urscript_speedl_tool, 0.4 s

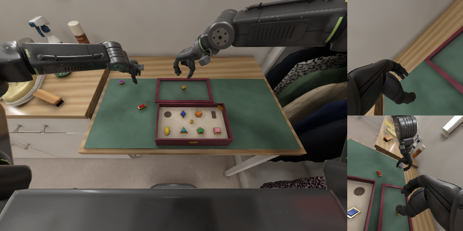R 39 336 402, -1 100 1, -83 -1 56, 29, tips 13 18 104, 20 60 105, 5 61 105, -9 34 56, -18 33 50. L -175 426 485, 1 100 2, -2 2 -100, 43, tips 13 -12 104, 20 -67 105, 5 -67 105, -9 -34 56, -18 -33 50. Base. Head 0 57. Camera 538, 0 84 54, 100 0 0

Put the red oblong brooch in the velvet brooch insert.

speedl(in_tool([0.186, 0.205, 0.046, -0.01, -0.01, 0.49]), a=5) # right
rq_move(162) # right
set_thumb([0.000, 0.000, 0.000]) # right
set_index([0.000, 0.000, 0.000]) # right
set_middle([0.000, 0.000, 0.000]) # right
set_ring([0.000, 0.000, 0.000]) # right
set_little([0.000, 0.000, 0.000]) # right
speedl(in_tool([-0.193, -0.132, 0.055, -0.01, -0.01, -0.77]), a=5) # left
rq_move(121) # left
set_thumb([0.000, 0.000, 0.000]) # left
set_index([0.000, 0.000, 0.000]) # left
set_middle([0.000, 0.000, 0.000]) # left
set_ring([0.000, 0.000, 0.000]) # left
set_little([0.000, 0.000, 0.000]) # left
set_base([0.000, 0.000, 0.000])
set_head([0.00, 0.00])
